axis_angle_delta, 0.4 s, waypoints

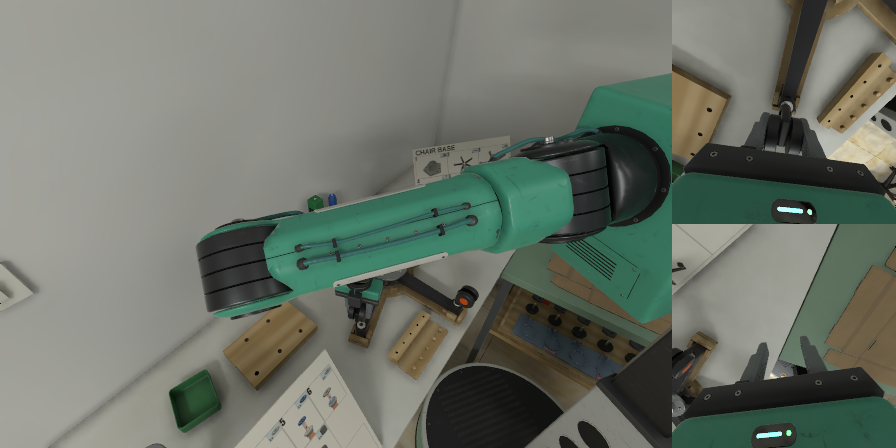R 452 -207 167, 0 0 -100, -45 -89 1, 47. L 287 443 130, -1 0 -100, -60 -80 0, 42. Base. Camera -168 610 852, 74 -19 -65, -30 -95 -5

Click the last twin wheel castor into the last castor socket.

right position: 0.0 0.0 0.0; rotation: 1.00 0.01 -0.09 0.1
left position: 0.0 -0.7 -0.4; rotation: 0.00 -0.04 -1.00 3.6; gripper: 3.2
base: 0.0 0.0 0.0
